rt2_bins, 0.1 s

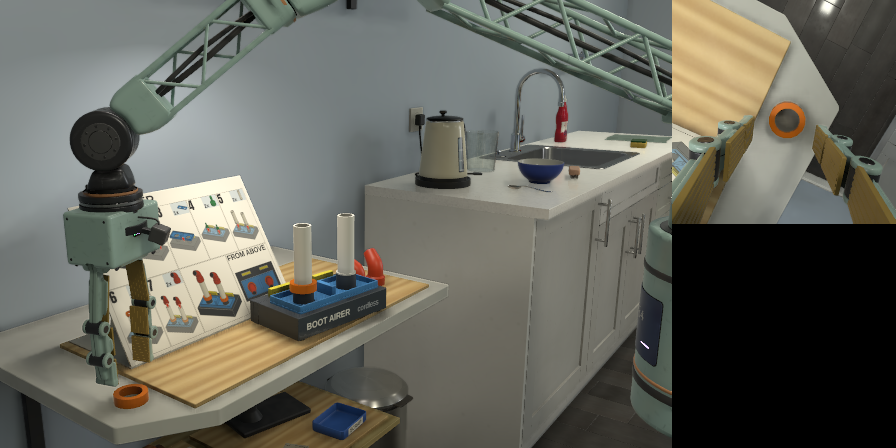R 974 311 70, 0 0 -100, 17 98 0, 76. Base. Camera 486 1211 518, 17 -96 -24, -99 -17 0

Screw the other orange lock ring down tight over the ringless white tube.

0 127 129 124 128 128 129 156 128 128 128
